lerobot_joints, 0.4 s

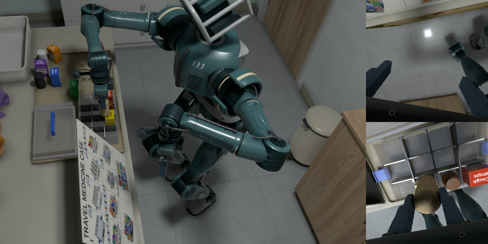R joints 97 34 -86 106 -83 96 -82, 424 -110 957, 0 0 -100, -44 -90 1, 39. L joints 124 62 -106 116 111 -97 7, 381 268 1022, 0 0 -100, -72 -69 0, 110. Torso joints 326. Base. Camera 782 780 2008, -42 -48 -77, -82 57 9
{"right_j1.pos": 96.5, "right_j2.pos": 34.3, "right_j3.pos": -86.0, "right_j4.pos": 106.1, "right_j5.pos": -82.6, "right_j6.pos": 96.1, "right_j7.pos": -81.7, "right_grip.pos": 35, "left_j1.pos": 124.4, "left_j2.pos": 62.0, "left_j3.pos": -105.7, "left_j4.pos": 115.9, "left_j5.pos": 110.7, "left_j6.pos": -96.8, "left_j7.pos": 6.7, "left_grip.pos": 100, "t1.pos": 325.6, "forward.pos": 0.0, "left.pos": 0.0, "turn_left.pos": 0.0}

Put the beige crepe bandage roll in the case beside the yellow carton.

{"right_j1.pos": 96.1, "right_j2.pos": 22.8, "right_j3.pos": -86.2, "right_j4.pos": 98.2, "right_j5.pos": -83.5, "right_j6.pos": 95.5, "right_j7.pos": -79.2, "right_grip.pos": 32, "left_j1.pos": 124.4, "left_j2.pos": 62.0, "left_j3.pos": -105.7, "left_j4.pos": 115.9, "left_j5.pos": 110.7, "left_j6.pos": -96.7, "left_j7.pos": 6.8, "left_grip.pos": 100, "t1.pos": 325.6, "forward.pos": 0.0, "left.pos": 0.0, "turn_left.pos": 0.0}
